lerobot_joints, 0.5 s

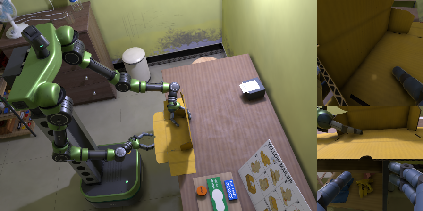R joints -5 -28 97 95 -47 -10, 440 -92 738, 95 20 -25, 20 -98 0, 63, tips 0 -41 146, 12 39 146, -12 39 147. L joints -1 30 45 66 -97 -8, 659 2 779, 45 -81 -38, -89 -45 -10, 76, tips 0 47 146, 12 -46 147, -12 -46 146. Torso joints 558. Base. Camera 704 -1132 2339, -10 63 -77, 99 -4 -16
{"right_j1.pos": -5.3, "right_j2.pos": -27.9, "right_j3.pos": 96.8, "right_j4.pos": 95.1, "right_j5.pos": -46.6, "right_j6.pos": -9.7, "right_grip.pos": 50, "right_thumb_x.pos": 0.0, "right_thumb_y.pos": -40.9, "right_thumb_z.pos": 145.7, "right_index_x.pos": 11.5, "right_index_y.pos": 38.7, "right_index_z.pos": 146.3, "right_middle_x.pos": -11.5, "right_middle_y.pos": 39.4, "right_middle_z.pos": 146.7, "left_j1.pos": -0.8, "left_j2.pos": 30.1, "left_j3.pos": 45.0, "left_j4.pos": 66.3, "left_j5.pos": -96.7, "left_j6.pos": -8.0, "left_grip.pos": 60, "left_thumb_x.pos": 0.0, "left_thumb_y.pos": 47.1, "left_thumb_z.pos": 145.5, "left_index_x.pos": 11.5, "left_index_y.pos": -46.0, "left_index_z.pos": 146.7, "left_middle_x.pos": -11.5, "left_middle_y.pos": -46.2, "left_middle_z.pos": 146.4, "t1.pos": 558.5, "forward.pos": 0.0, "left.pos": 0.0, "turn_left.pos": 0.0}

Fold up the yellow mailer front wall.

{"right_j1.pos": -5.5, "right_j2.pos": -19.4, "right_j3.pos": 118.3, "right_j4.pos": 51.4, "right_j5.pos": -65.0, "right_j6.pos": 56.0, "right_grip.pos": 49, "right_thumb_x.pos": 0.0, "right_thumb_y.pos": -41.1, "right_thumb_z.pos": 145.7, "right_index_x.pos": 11.5, "right_index_y.pos": 39.1, "right_index_z.pos": 146.3, "right_middle_x.pos": -11.5, "right_middle_y.pos": 39.2, "right_middle_z.pos": 146.8, "left_j1.pos": -1.3, "left_j2.pos": 29.2, "left_j3.pos": 45.5, "left_j4.pos": 64.6, "left_j5.pos": -95.0, "left_j6.pos": -8.4, "left_grip.pos": 63, "left_thumb_x.pos": 0.0, "left_thumb_y.pos": 50.8, "left_thumb_z.pos": 145.8, "left_index_x.pos": 11.5, "left_index_y.pos": -43.7, "left_index_z.pos": 146.9, "left_middle_x.pos": -11.5, "left_middle_y.pos": -46.6, "left_middle_z.pos": 146.5, "t1.pos": 557.8, "forward.pos": 0.1, "left.pos": 0.0, "turn_left.pos": 0.0}
